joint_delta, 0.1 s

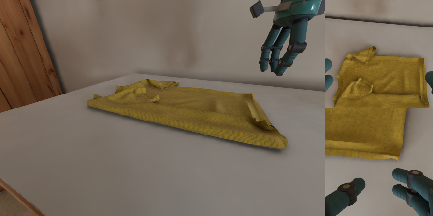R joints 127 44 -97 73 111 -79 43, 591 -78 900, -1 0 -100, 99 16 -1, 34, tips 0 -26 146, 12 25 147, -12 25 147. L joints 151 74 -89 106 -79 88 -25, 528 170 1150, 49 1 -87, 3 -100 1, 121, tips 0 70 146, 12 -68 147, -12 -68 147. Torso joints 391. Base. Head 24 26. Camera 180 37 947, 82 37 -44, 41 -91 0

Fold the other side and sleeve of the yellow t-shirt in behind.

R498496500494499501503499t500500500i500499500m500499500 L491498495492501500523481t500490499i500512500m500512500
